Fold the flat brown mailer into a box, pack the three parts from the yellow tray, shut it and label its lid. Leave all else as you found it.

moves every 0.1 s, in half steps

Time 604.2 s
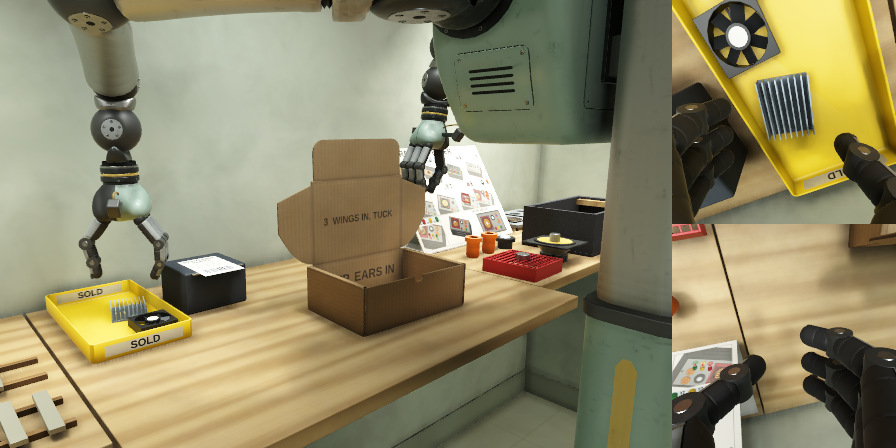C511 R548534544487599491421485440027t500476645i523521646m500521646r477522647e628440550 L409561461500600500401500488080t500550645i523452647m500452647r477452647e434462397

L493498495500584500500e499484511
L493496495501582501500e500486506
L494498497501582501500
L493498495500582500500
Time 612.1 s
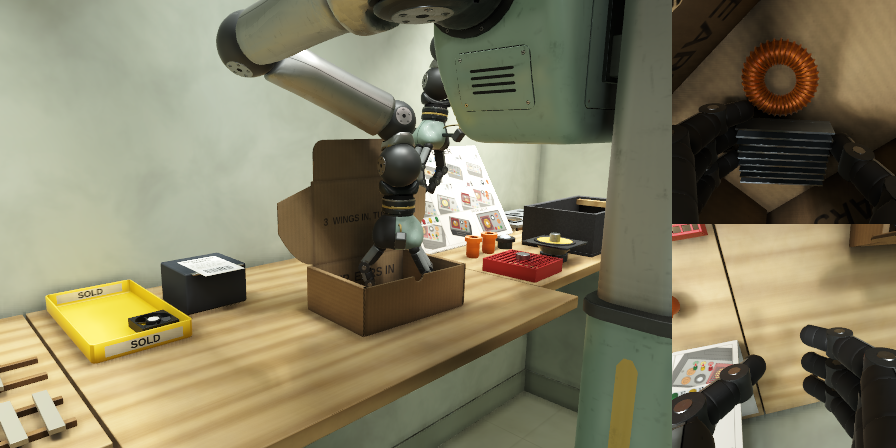C511 R548534544487599491421484440027t500476645i523521646m500521646r477522647e628440550 L527574477501600500401501513071t500545645i523468646m500457646r477458646e465467457

L500404497t500502500i500497500m500498500r500498500
L498388491t500506500i500492500m500494500r500494500e496392496
L479400468500502500500t500507500i500487501m500493500r500493500e483392475
L457424441499506501500t500504500i500486501m500496500r500495500
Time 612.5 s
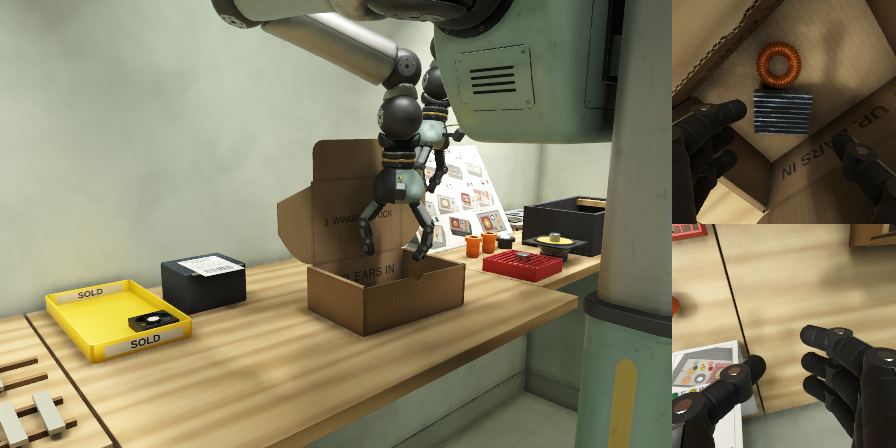C511 R549534544487599491421484440027t500476645i523521646m500521646r477522647e628440550 L525553474500600500401500514079t500549645i523461646m500452647r477453646e462448455

L437458419500510500500r500498500
L426482407497512500500
L424496405486512497500
L424498405476512492500e436496391
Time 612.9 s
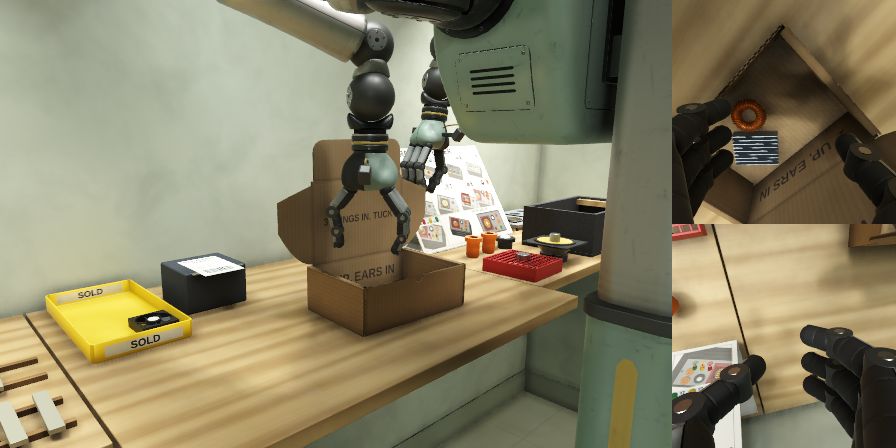C511 R548534544487599491421484440027t500476645i523521646m500521646r477522647e628440550 L510547456501600497402502522082t500550645i523452647m500451647r477451646e448444436

L424498405474510486500e438498373
L424498405478510482500e448504358
L419498411488512481500
L410498422501512486500
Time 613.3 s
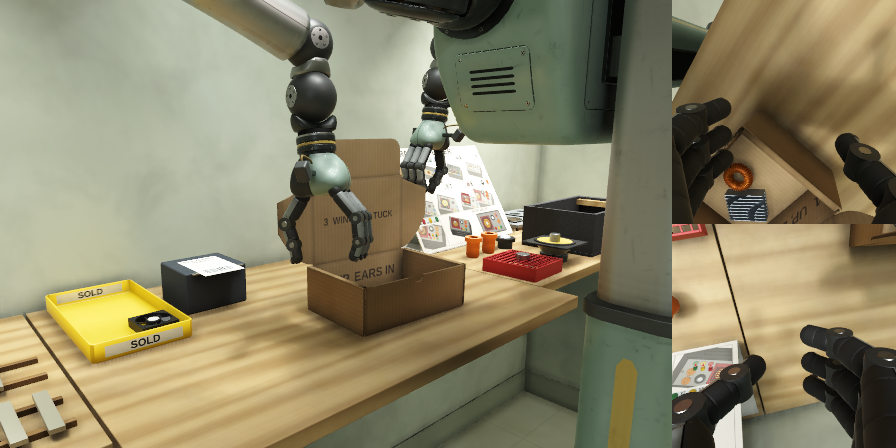C511 R549534544487599491421484440027t500476645i523521646m500521646r477522647e628440550 L495547438511598482405516528082t500550645i523451647m500451647r477451646e436444404

L399498452517518501500
L393500484529524514500
L386500512526526520500
L385500529518524519500
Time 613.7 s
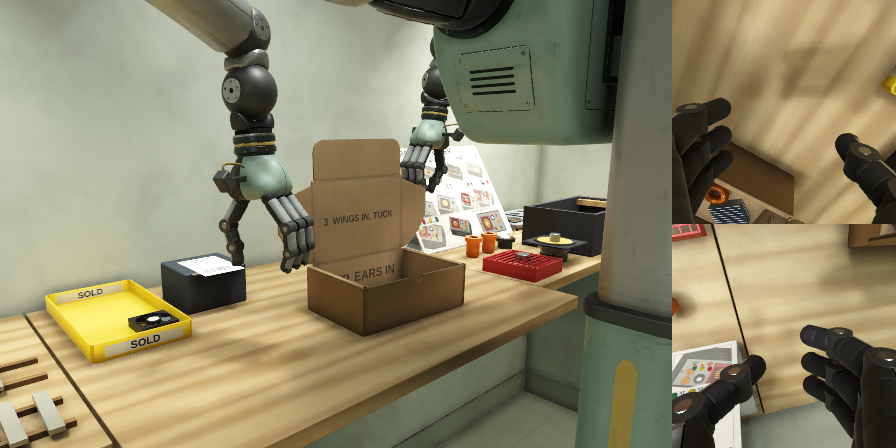C511 R548534544487599491421485440027t500476645i523521646m500521646r477522647e628440550 L470547431506600496411507545082t500550645i523451647m500451647r477451646e436448373

L384500536509524513500
L384500536503526506500
L385500534500526503500
L385500534501524501500e495490527
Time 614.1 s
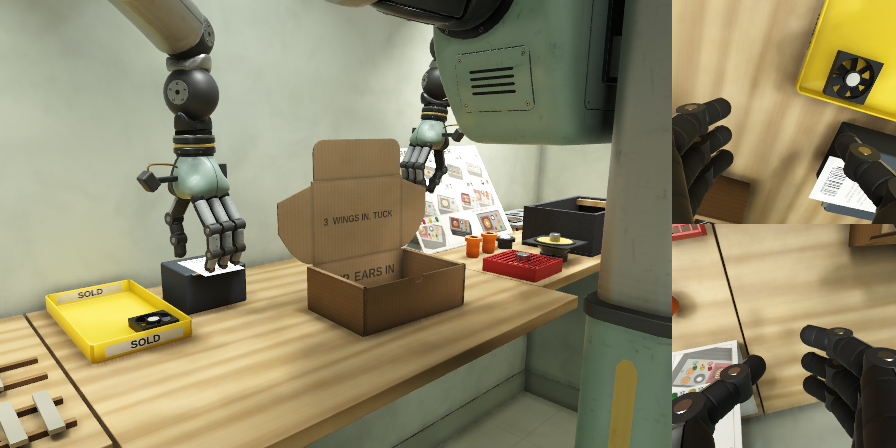C511 R548534544487599491421485440027t500476645i523521646m500521646r477522647e628440550 L444548439501600499421501561082t500550645i523451647m500451647r477451646e436449371

L391510532501524501500e493494536
L404526528500524503500e491500546
L438554518500520503500e491514543
L476566509501512501500e493528528
